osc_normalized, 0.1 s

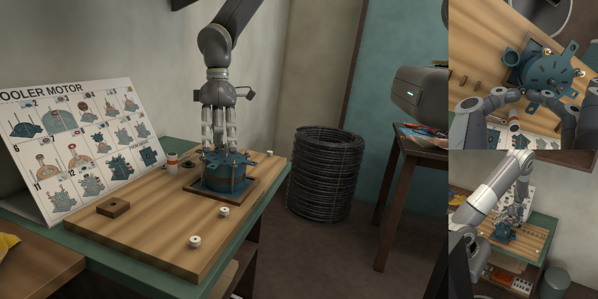R 548 -84 118, -12 15 -98, -35 92 18, 8, tips 0 -16 158, 30 122 159, 0 15 160, -30 125 157. Camera 305 635 379, 28 -90 -34, -95 -32 6

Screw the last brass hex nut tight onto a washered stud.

[0.000, 0.000, 0.000, 0.000, 0.000, 0.000, 0.97, 0.000, 0.024, -0.001, 0.000, -0.008, 0.008, 0.000, -0.023, 0.001, 0.000, 0.000, 0.000]
